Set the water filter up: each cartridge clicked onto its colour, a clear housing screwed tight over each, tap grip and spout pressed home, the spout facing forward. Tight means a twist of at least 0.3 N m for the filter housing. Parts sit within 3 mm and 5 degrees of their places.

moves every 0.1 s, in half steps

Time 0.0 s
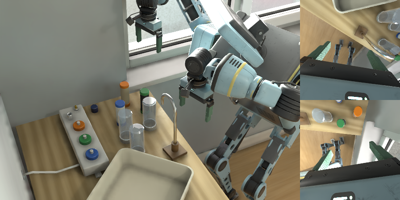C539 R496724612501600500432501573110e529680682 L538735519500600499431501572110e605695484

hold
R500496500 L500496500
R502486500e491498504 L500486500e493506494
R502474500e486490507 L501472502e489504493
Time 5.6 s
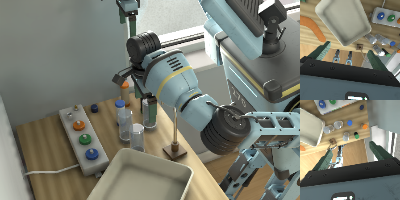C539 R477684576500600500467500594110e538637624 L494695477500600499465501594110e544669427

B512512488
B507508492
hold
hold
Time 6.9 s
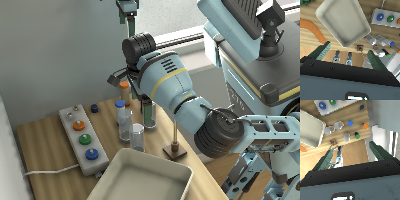C539 R477684575500600500468500595110e539637621 L492695476500600499467501594110e540669424

R503498515
R503498521500504502500
R506498528498506501500
R506498536498506501500e520508519
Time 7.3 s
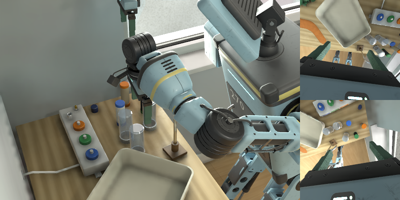C539 R478684580499600499471501596110e541639624 L492695476500600499467501594110e540669424

R507498541498508501500e526508522
R510500544498510501500e525512526
R513502548498510501500e528518531
R514508553496508501500e527524533
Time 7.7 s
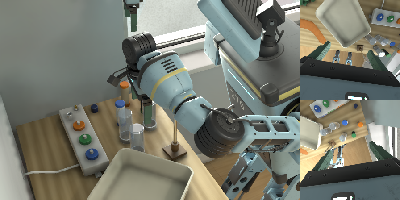C539 R480684589498600497478503597110e547642630 L492695476500600499467500594110e540668424

R516510553496508501500
R516512553496510499500
R517518551494508499500e525536535
R518524547492508498500e525540535
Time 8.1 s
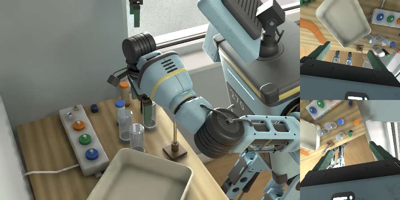C539 R484687601497600493484507598110e553649638 L492695476500600499467501594110e540669424

R521528544492506498500
R518532539493504496500
R516536530493502496500
R513540524493500496500e508558529
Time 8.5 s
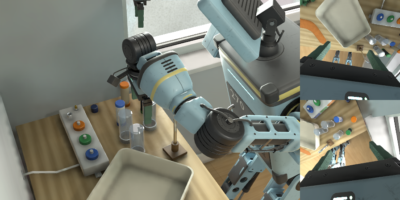C539 R488694609499599486488513598110e557660645 L492695476500600499467501594110e540669424

R513542515491498496500e500562525
R509542506491496496500e495560519
R504542499493494496500e488560516
R502538490495492497500e481554510
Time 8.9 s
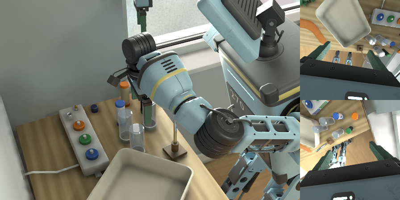C539 R490703611502598479485521597110e556674650 L492695476500600499467501594110e540669424

R500538484497488497500e478554507
R497534477497486497500e469548501
R494530472499486498500e467546499
R493526470500484498500e461540493
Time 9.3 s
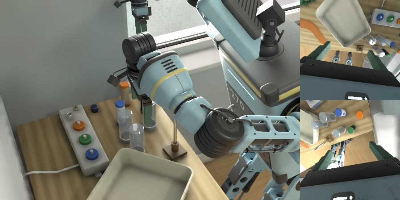C539 R489711606506597477476523594110e551684651 L492695476500600499467501594110e540668424

R492520465502484500500e459532490
R490516463501484502500e461526491
R488508462503482503500
R490506463505482503500
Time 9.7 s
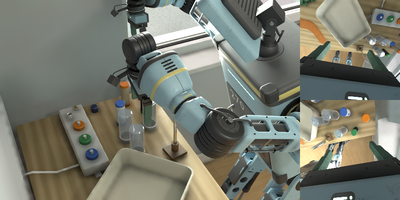C539 R487714598508598480464521591110e542691648 L492695476500600499467501594110e540668424

R490504463507484504500
R489500467507484504500e461506483
R491496467507486504500e465496484
R493492470509486506500e469490484
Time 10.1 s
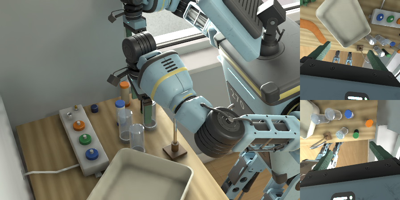C539 R485714590507599487453515587110e533692644 L492694476500600499467501594110e540668424

R494494474509486506500e471494483
R493490478509488506500e473492483
R492490480509490506500e478490487
R496492483507492504500e484490490
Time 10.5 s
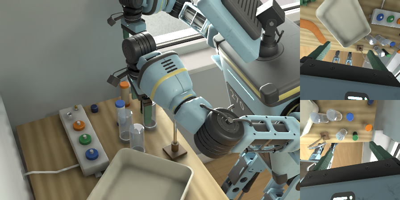C539 R483712585503600494444506583110e528690641 L492695476500600499467501594110e540669424

R497492485507494504500e484490488
R496492489505494503500e488492491
R496494491503496503500e491494494
R497496493503498503500e495496497
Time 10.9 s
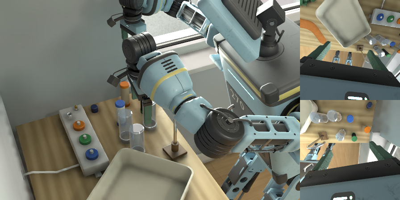C539 R482711583501600499441502580110e525688639 L492695476500600499467501594110e540669424

hold
hold
hold
R503522505500498500460
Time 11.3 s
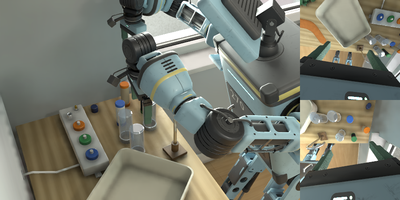C539 R482711582500600500440500580110e524688638 L492695476500600499467501594110e540669424

R508548510500498500460
R510570517500500500460
R514586520500502500473
R515598522
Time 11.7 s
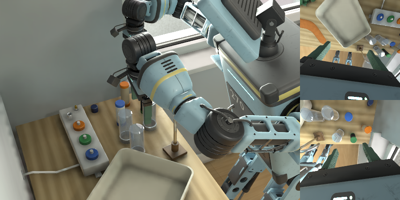C539 R485725585500600500440500580067e531692643 L492695476500600499467501594110e540669424

R515602522
R517604523
R517602523
R514592520
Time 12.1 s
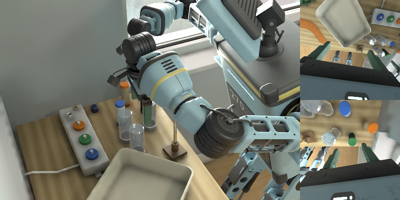C539 R489748590500600500440500580067e540694648 L492695476500600499467501594110e540669424

R509580514
R506560510
R503542505
R501522502
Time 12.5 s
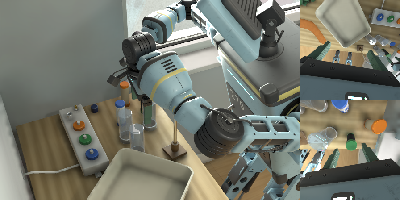C539 R490762593500600500440500580067e542695649 L492695476500600499467501594110e540669424

hold
hold
hold
R503516503
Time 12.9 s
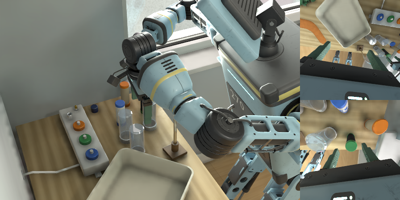C539 R490763593500600500440500580067e542695649 L492695476500600499467501594110e540669424

R506536508
R506548510
R503552507
R501550502
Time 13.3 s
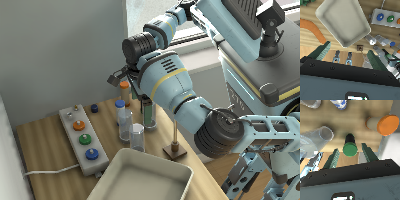C539 R492774594500600500440500580067e542696649 L492695476500600499467501594110e540669424

R500542498
R500530498
R500518500
R500510500
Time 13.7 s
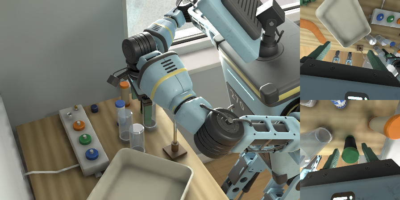C539 R492780594500600500440500580067e540697648 L492695476500600499467501594110e540669424

hold
R500500500
R500500500500498500463
hold
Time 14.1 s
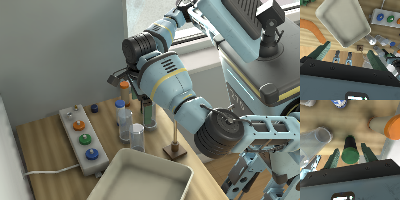C539 R492780594500600500439500580057e540697648 L492695476500600499467501594110e540669424

hold
hold
hold
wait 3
R499478498
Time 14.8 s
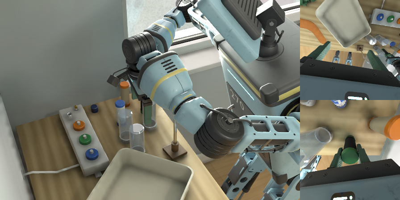C539 R492780594500600500439500580040e540697648 L492695476500600499467501594110e540669424

R495454495
R485436484
R475426474
R463420465
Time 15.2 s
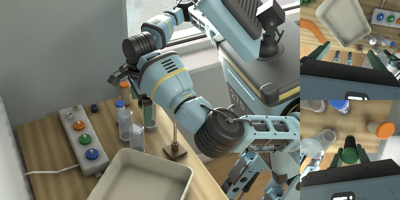C539 R488767591500600500439500580040e539696647 L492695476500600499467501594110e540669424

R456422459
R455422455e445494471
R454426452e441488464
R447434446
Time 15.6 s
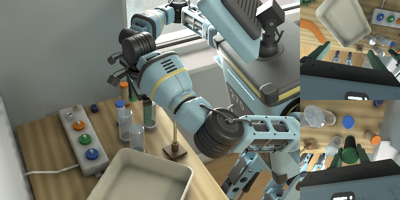C539 R478750581500600500439500580040e527696641 L492695476500600499467501594110e540668424

R442452441
R435474436
R430490430
R429500428
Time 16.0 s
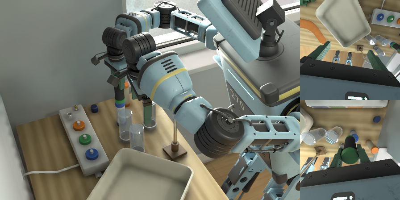C539 R464743567501600500439500580040e512695627 L492695476500600499467501594110e540669424

R430506430e442498425
R430510430e446496422
R430510428
R429512428
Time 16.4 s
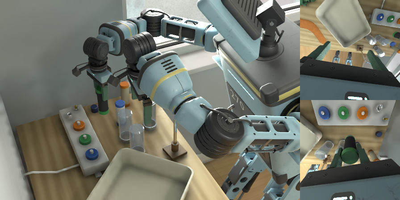C539 R449745551501600500439500580040e499695609 L492695476500600499467501594110e540669424

R430508430
R436514438
R446518448
R461522464
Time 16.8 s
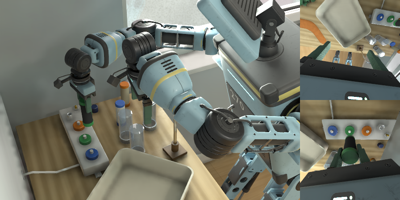C539 R435747538501600500439500580040e492696590 L492695476500600499467501594110e540669424

R478524480
R489516493
hold
hold
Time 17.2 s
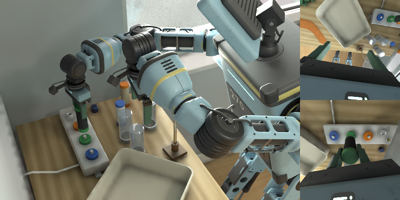C539 R432751535500600500439500579040e491698585 L492695476500600499467501594110e540669424

hold
R497518505
R496536509
R496540507e501512502
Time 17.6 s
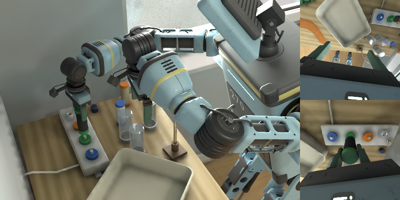C539 R432756536500600500439500580040e491700585 L492695476500600499467501594110e540669424

R499532504
R500524500
R500524500
R500522500
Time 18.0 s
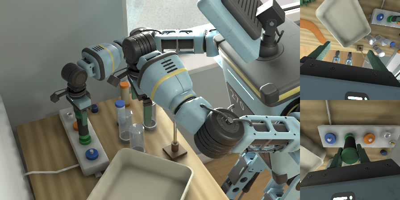C539 R431761536500600500439500579040e491702585 L492695476500600499467501594110e540669424

R500522500
R500526502
R498530501
R498536501
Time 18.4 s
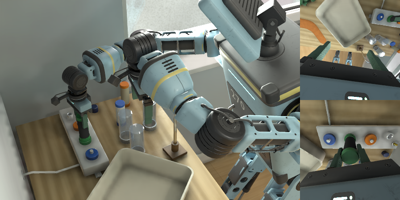C539 R432764536500600500439500580040e491704584 L492695476500600499467501594110e540669424

R498536501
R498540501
R498542501
hold
hold
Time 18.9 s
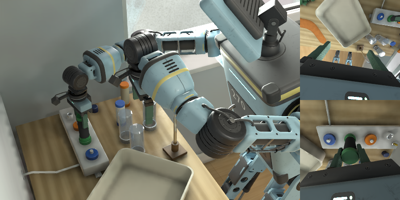C539 R432764536500600500439500580040e492704584 L493695476500600499467500594110e540669424

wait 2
R498548501
R500554502
R500556502
R500554502
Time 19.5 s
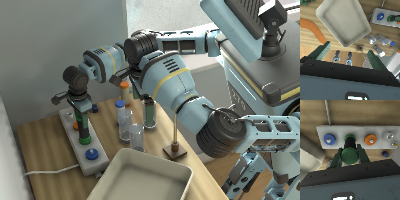C539 R432764536499600499439500580040e492704584 L493695476500600499467500594110e540669424

R500542502
R500530502
R500518502
R500508502
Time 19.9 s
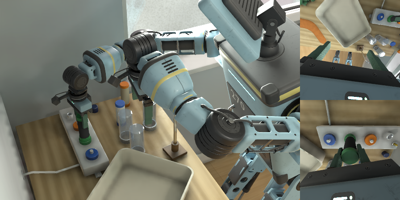C539 R432764536499600499439500580040e491704585 L492695476500600499467501594110e540669424

R500500502
R500494500
hold
hold
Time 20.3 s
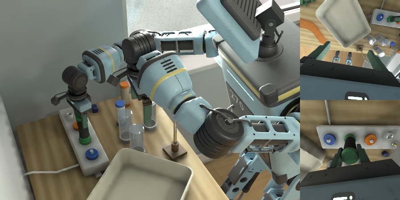C539 R431764536500600500439500579040e491704585 L492695476500600499467501594110e540668424

hold
hold
R501502502
R501508502502500500519
hold
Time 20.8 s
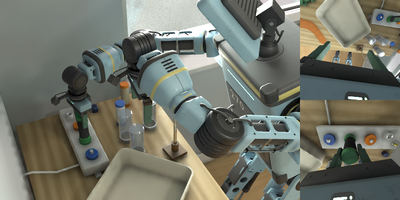C539 R431764536499600500439500580050e492704585 L492694476500600499467501594110e540668424

R502504500
R500502500
hold
hold
hold
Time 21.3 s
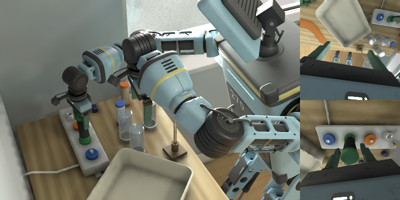C539 R432764536500600500439499579059e492704585 L492695476500600499467501594110e540668424

hold
R500504500
hold
hold
R500502500
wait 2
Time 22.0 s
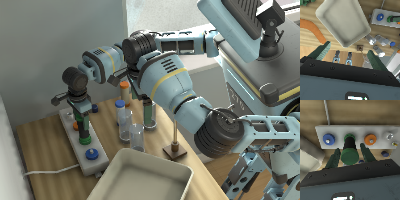C539 R432765536500600501439499579059e492704585 L492695476500600499467501594110e540668424

R502480500e499484504
R501456502e498472508
R504434509e501466515
R512428519498500500508
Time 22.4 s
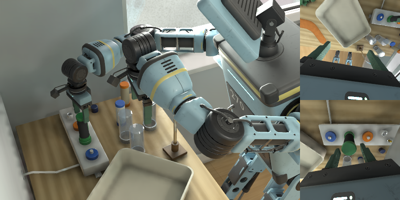C539 R432754538499600500439499579059e491700587 L492695476500600499467501594110e540669424

R526448549
R540482577
R545504589
R547512591
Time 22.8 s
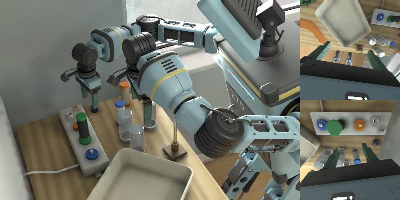C539 R441750554499600500439500580067e497698604 L492695476500600499467501594110e540669424

R547516589
R545516587
R545516589e552496576
R547518591
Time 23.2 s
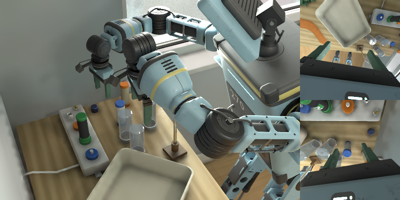C539 R451753574499600500439500580067e508698623 L492695476500600499467501594110e540668424

R545516589
R545518589502500499500
R545516589
R545516587
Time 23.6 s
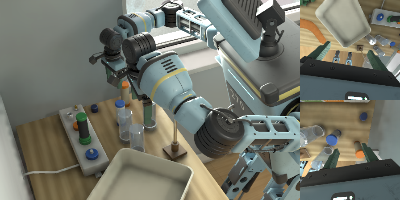C539 R461757593500600500439499580067e522698637 L492695476500600499467501594110e540668424

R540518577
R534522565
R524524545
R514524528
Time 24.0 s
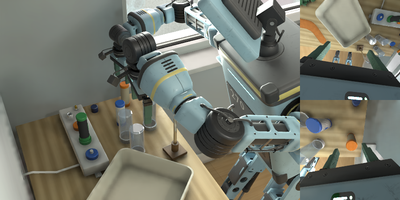C539 R468762606500600500439500580067e533697644 L492695476500600499467501594110e540668424

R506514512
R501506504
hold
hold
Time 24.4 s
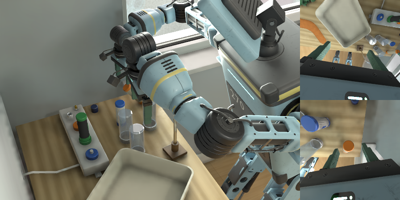C539 R468763607500600500439500580067e535697645 L492695476500600499467501594110e540668424

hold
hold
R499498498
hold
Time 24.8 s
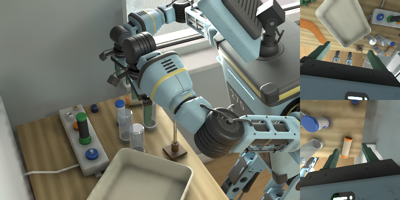C539 R468763607500600500439500580067e534697645 L492695476500600499467501594110e540668424

R500498500
hold
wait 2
R522506503500512500504
R546514507500524500500
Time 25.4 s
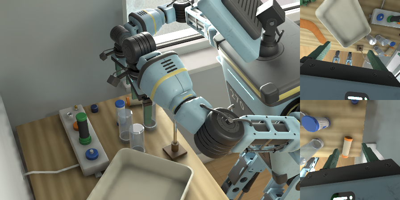C539 R470763607500600500442500582068e536697646 L492695476500600499467501594110e540668424

R570520510500530500500
R584524511498534500500
R584530511498534500500
R571532511500532500500e555494519
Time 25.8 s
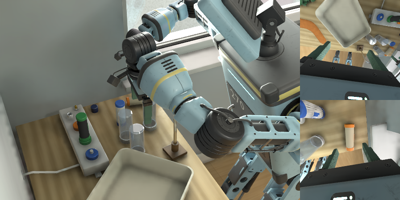C539 R487768609500600500464500593071e548693651 L492695476500600499467501594110e540668424

R552530506500528500500e538498511
R530526503500522500500
R516518504500512498500
hold
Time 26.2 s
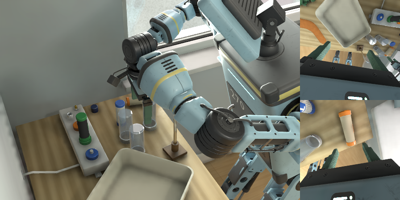C539 R495774610500600500480500598071e554693652 L492695476500600499467501594110e540668424

hold
hold
R484506496502500492500
R470514495502502482500
